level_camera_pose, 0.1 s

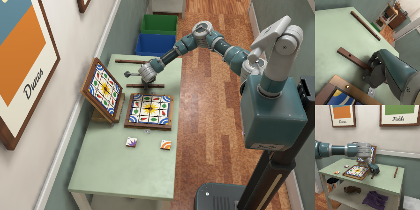R -68 1106 1130, 0 100 0, -1 0 100, 4, tips 18 33 106, 18 60 108, 7 44 68, -10 40 60, -21 40 54. Base. Camera 1105, 0 74 67, 100 0 0
R483776532500600500499500600004t500500500i500500500m500500500r500500500l500500500 B500500500

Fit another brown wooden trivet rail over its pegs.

R483775533500600500499500600000t500505497i501493497m500500498r500501498l500500498
